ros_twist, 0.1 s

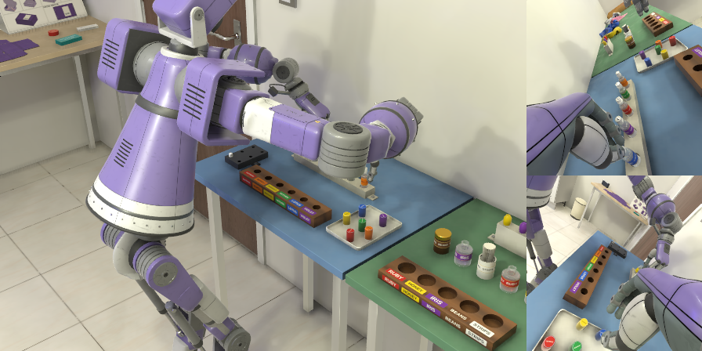R 365 -314 993, 0 0 -100, 10 100 0, 26, tips 15 26 124, 23 67 125, 6 67 125, -10 40 66. L 501 17 918, 0 0 -100, -33 94 0, 0, tips 17 -40 124, 23 -53 124, 7 -57 127, -10 -41 59. Base. Camera -742 -1316 1868, 53 68 -51, 78 -63 -3

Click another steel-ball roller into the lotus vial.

right_twist: {linear: {x: 0.000, y: 0.000, z: 0.000}, angular: {x: 0.00, y: 0.00, z: 0.00}}
right_gripper: {position: 0.026}
right_thumb: {thumb_x: 0.000, thumb_y: 0.000, thumb_z: 0.000}
right_index: {index_x: 0.000, index_y: 0.000, index_z: 0.000}
right_middle: {middle_x: 0.000, middle_y: 0.000, middle_z: 0.000}
right_ring: {ring_x: 0.000, ring_y: 0.000, ring_z: 0.000}
left_twist: {linear: {x: -0.032, y: 0.032, z: 0.071}, angular: {x: 0.00, y: 0.00, z: 0.00}}
left_gripper: {position: 0.006}
left_thumb: {thumb_x: 0.000, thumb_y: 0.023, thumb_z: -0.001}
left_index: {index_x: 0.000, index_y: -0.017, index_z: 0.000}
left_middle: {middle_x: 0.000, middle_y: -0.017, middle_z: -0.013}
left_ring: {ring_x: 0.000, ring_y: 0.000, ring_z: 0.011}
cmd_vel: {linear: {x: 0.000, y: 0.000}, angular: {z: 0.00}}
